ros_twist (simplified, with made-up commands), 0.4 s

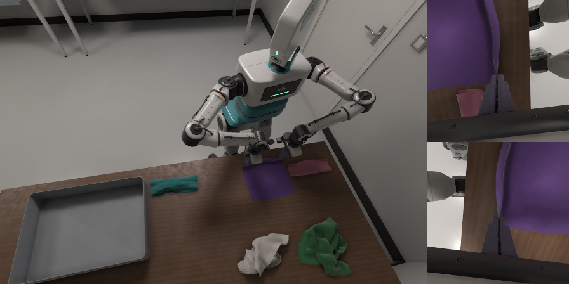R 325 -198 845, -1 0 -100, 99 -15 -1, 2. L 356 8 844, -1 0 -100, -99 15 1, 2. Base. Camera 688 -613 1888, -46 24 -86, 37 93 6

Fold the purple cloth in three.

right_twist: {linear: {x: 0.075, y: -0.018, z: 0.026}, angular: {x: 0.04, y: 0.32, z: 0.00}}
right_gripper: {position: 0.000}
left_twist: {linear: {x: 0.075, y: -0.015, z: 0.026}, angular: {x: 0.05, y: 0.31, z: 0.00}}
left_gripper: {position: 0.001}
cmd_vel: {linear: {x: 0.000, y: 0.000}, angular: {z: 0.000}}
